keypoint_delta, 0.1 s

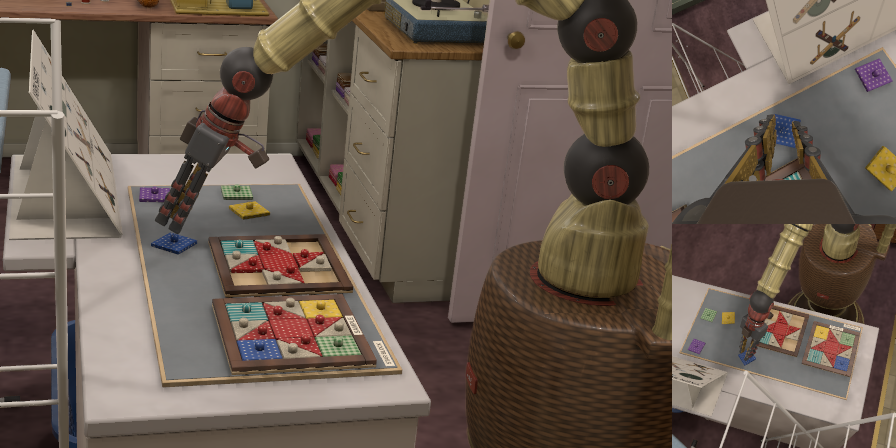R -210 728 1717, -39 92 9, 21 0 98, 26. Camera 795, 3 39 92, 100 -8 0

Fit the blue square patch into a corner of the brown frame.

R500507500
